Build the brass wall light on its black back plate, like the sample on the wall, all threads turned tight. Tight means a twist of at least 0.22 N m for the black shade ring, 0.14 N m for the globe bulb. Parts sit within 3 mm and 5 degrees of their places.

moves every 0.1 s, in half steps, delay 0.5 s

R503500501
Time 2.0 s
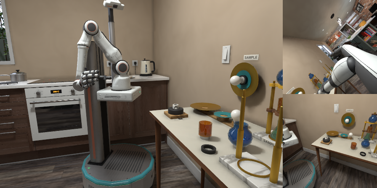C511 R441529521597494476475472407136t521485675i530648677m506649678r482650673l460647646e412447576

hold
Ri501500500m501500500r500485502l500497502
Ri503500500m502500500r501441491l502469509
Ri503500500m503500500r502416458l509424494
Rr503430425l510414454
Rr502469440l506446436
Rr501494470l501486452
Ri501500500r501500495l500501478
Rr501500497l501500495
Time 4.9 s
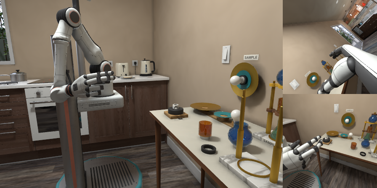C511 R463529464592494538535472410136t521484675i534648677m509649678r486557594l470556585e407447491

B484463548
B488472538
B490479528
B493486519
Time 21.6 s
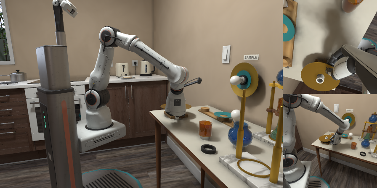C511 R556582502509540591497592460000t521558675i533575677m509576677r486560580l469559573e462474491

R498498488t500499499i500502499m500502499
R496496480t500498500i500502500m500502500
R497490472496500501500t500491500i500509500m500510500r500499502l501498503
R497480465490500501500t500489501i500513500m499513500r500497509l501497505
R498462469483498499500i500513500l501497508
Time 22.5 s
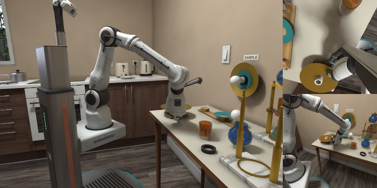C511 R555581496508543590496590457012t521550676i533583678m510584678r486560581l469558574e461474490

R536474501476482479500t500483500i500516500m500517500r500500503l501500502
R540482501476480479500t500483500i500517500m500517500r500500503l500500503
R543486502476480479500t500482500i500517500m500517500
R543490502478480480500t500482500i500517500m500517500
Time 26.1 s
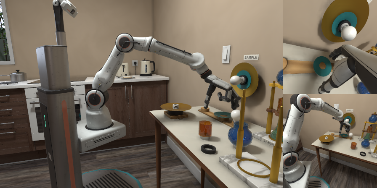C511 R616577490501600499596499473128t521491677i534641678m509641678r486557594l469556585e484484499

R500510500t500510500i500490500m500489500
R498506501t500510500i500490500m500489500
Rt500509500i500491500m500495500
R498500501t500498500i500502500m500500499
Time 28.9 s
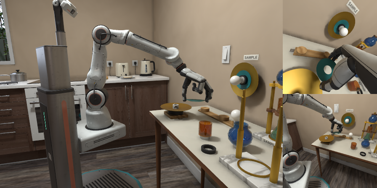C511 R577564504503600499596497473106t521502677i534630678m509629678r486560581l469558574e441469501

R480534528
R492524515
R497512505
hold
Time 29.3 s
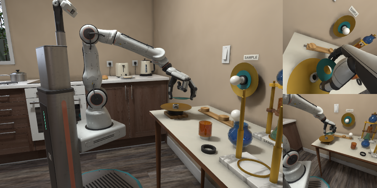C511 R560565516503600499596497473106t521502677i534629678m509629678r486560581l469558574e429469499

hold
hold
hold
hold
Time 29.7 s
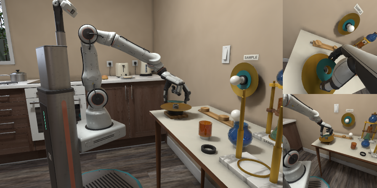C511 R556572521502600499596498473105t521502677i534629678m509629678r486560581l469558574e430469499

R502500499
hold
hold
hold
R501500504
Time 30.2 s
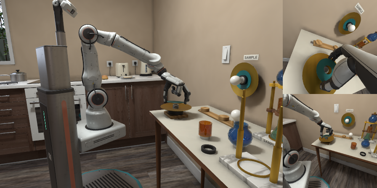C511 R556572522501600499596499473105t521502677i534629678m509629678r486560581l469558574e430469499

R503502508
R503508508
R499512504
R499518503
R500522500
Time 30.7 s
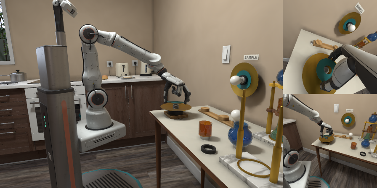C511 R556572522501600499596499473105t521502677i534629678m509629678r486560581l469558574e430469499

R500522500t501506500
R500514500
R498506501
R497502499499500498500
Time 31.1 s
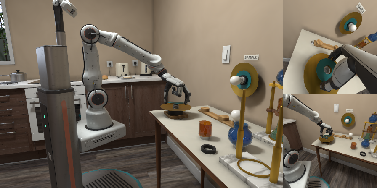C511 R557574523501600499596499473105t521502677i534629678m509629678r486560581l469558574e432469500

hold
hold
Rt500504500m500497499
R500500500t500501500m500499500
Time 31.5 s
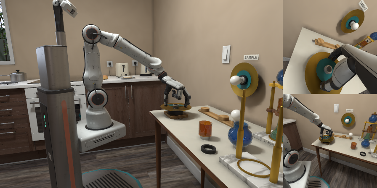C511 R557578523501600499596499473105t521502677i534629678m509629678r486560581l469558574e434469501

R500498500t500499500i500501500m500501500
R499494498t500499500i500502500m500501500
R499486498t500498500i500503500m500502500
R504476499500498500500t500497500i500504500m500504500r500499501l500500501
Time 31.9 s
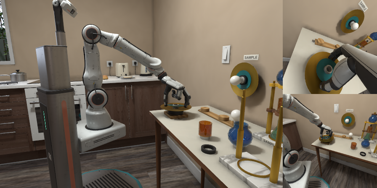C511 R557578523501600499596498473105t522502677i534629678m509629678r486560581l469558574e433469500

R519464494500496500500t500493500i500507500m500509500r500497504l501498505
R537454485500492500500t500504500i500498500m500497500r500497512l501497511
R559452470500484500500t500512500i500490500m500488500l501498509
R571454455500480500500i500490500m500488500r500500507
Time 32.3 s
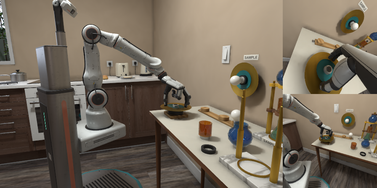C511 R557577523502600499596498473109t522501677i534631678m509630678r486560581l469558574e433469500

R574456437500478500500t500511500i500490500m500489500
R565458423500478500500t500511500i500490500m500489500
R551462411501478497500t500510500i500490500m500495500
R540466404501478497500t500503500i500496500m500495500
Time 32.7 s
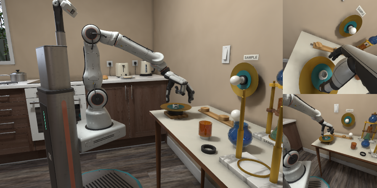C511 R565568520501600499598498480106t522503677i534630679m509629678r486556592l470555584e435469501

R529472398499478498500t500503500i500496500
R522476396499478498500t500501500i500499499m500497499r500500499
R515480394499478498500t499500500m500499500r500501500
R510484391499478498500t500501500i500499500m500498500
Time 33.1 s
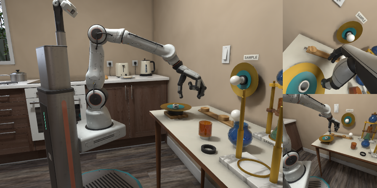C511 R579560504500600500600500497078t522517677i534617678m509616678r486557594l470556585e444470501

R503490389498478501500t500505500i500497500m500497500r500500498l501500498
R498494387498476501500t500501500i500499500m500499500r500499500l501500500
R493502391500478500500m500501500r500500501
R490506387500478500500l500500501
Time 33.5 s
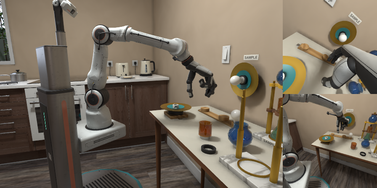C511 R584554481501600500599499514074t522519677i534614678m509613678r486557593l470556585e452471497

R487512391498478501500
R483520394498478501500
R478530398498478501500
R475538401500478500500
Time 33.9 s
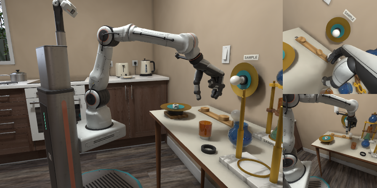C511 R584553457501600500595499530070t521521677i534613678m509612678r486557593l470556584e462474488

R471548408500478500500
R469560413498478501500
R470568430499478503500
R471570446499480503500
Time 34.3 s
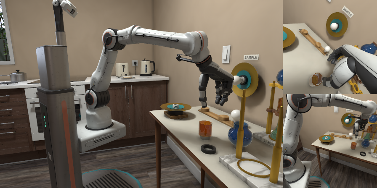C511 R580558433501600500588499547072t521520677i534613678m509613678r486557594l470556585e470481475

R473564465498484501500
R478556480498488501500
R485542488500490500500
R492528494500494500500
